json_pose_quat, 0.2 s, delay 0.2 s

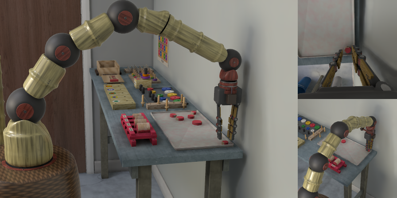R 714 -208 48, -1 0 -100, 95 -32 -1, 30. Base. Camera -275 -1408 600, 47 84 -27, 88 -48 1
{"arm": {"position": [0.714, -0.208, 0.048], "rotation": [0.002, -0.813, -0.582, 0.002], "gripper": 0.030}, "base": [0.000, 0.000, 0.000]}

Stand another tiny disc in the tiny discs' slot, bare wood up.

{"arm": {"position": [0.711, -0.203, 0.050], "rotation": [0.000, -0.693, -0.721, 0.001]}}
